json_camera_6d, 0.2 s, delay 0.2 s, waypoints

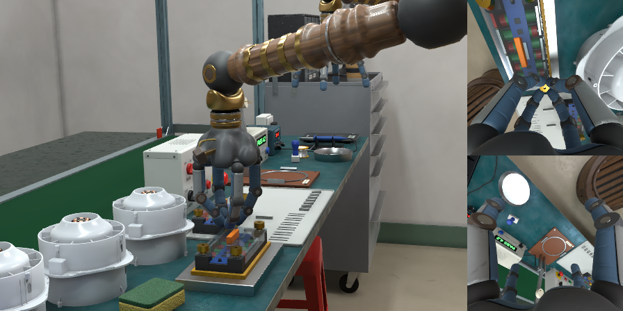R 299 -227 1976, 3 98 19, -32 18 -93, 195, tips 0 -110 179, 109 0 179, 0 109 179, -109 0 179. L -9 122 1247, 3 98 19, -94 9 -33, 15, tips 0 16 179, 16 4 179, -2 -18 179, -17 2 178. Base. Camera 426, -3 -98 -18
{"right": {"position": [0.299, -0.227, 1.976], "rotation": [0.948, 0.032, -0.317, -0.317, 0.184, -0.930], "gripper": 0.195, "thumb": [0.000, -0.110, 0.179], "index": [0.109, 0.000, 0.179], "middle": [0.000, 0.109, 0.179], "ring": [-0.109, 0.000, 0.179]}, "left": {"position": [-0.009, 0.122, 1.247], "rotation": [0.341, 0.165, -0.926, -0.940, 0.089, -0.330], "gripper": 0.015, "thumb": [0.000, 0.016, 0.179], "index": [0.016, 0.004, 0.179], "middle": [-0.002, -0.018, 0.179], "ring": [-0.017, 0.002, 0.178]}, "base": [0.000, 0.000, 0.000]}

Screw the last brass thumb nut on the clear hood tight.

{"right": {"position": [0.299, -0.227, 1.977], "rotation": [0.948, 0.033, -0.316, -0.317, 0.184, -0.931], "gripper": 0.195, "thumb": [0.000, -0.110, 0.179], "index": [0.109, 0.000, 0.179], "middle": [0.000, 0.109, 0.179], "ring": [-0.109, 0.000, 0.179]}, "left": {"position": [-0.009, 0.121, 1.247], "rotation": [0.344, 0.165, -0.924, -0.939, 0.090, -0.333], "gripper": 0.001, "thumb": [0.000, 0.013, 0.178], "index": [0.011, 0.004, 0.177], "middle": [0.001, -0.013, 0.177], "ring": [-0.014, 0.000, 0.177]}, "base": [0.000, 0.000, 0.000]}
